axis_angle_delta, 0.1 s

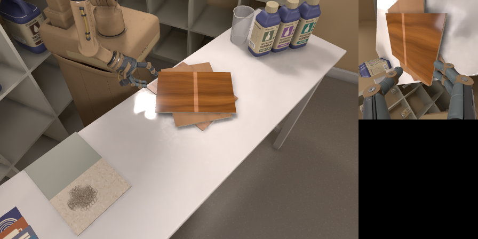R 295 -143 964, 63 37 -68, -58 -35 -73, 50, tips 0 -33 122, 10 32 123, -10 32 123. Camera 669 -721 1650, -24 54 -81, 91 41 0

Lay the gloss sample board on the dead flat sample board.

position: -1.1 -0.1 4.2; rotation: -0.49 0.85 -0.18 5.6; gripper: 8.3; thumb: 0.0 -1.8 0.0; index: 0.0 1.9 0.0; middle: 0.0 1.8 0.0
